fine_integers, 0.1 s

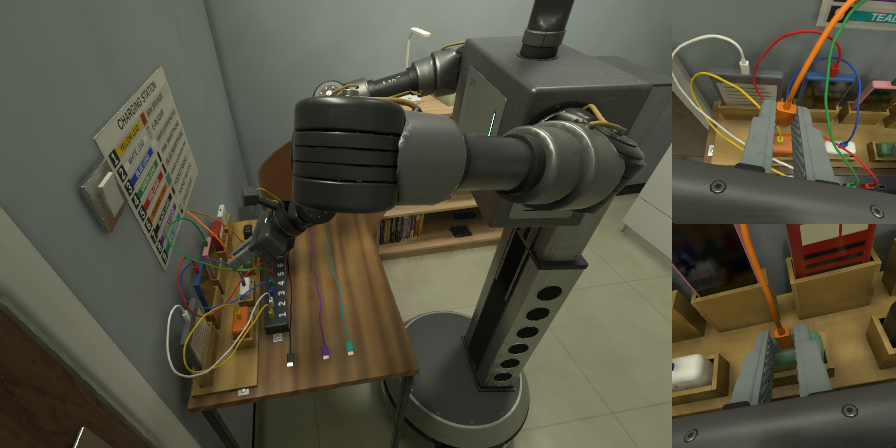R 687 4 77, 86 14 -49, 16 -99 0, 18. L 623 227 269, 79 9 -60, 3 -99 -11, 15. Base. Camera 405 686 728, 4 -77 -63, -100 -2 -4
68670,375,7747,-26385,-2149,-15339,1774,62287,22721,26924,-27163,263,-13380,1474,0,0,0

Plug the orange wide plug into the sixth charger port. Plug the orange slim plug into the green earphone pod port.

67226,62,8934,-26466,-2164,-15230,2574,62271,22720,26928,-27162,263,-13382,0,2,0,-3
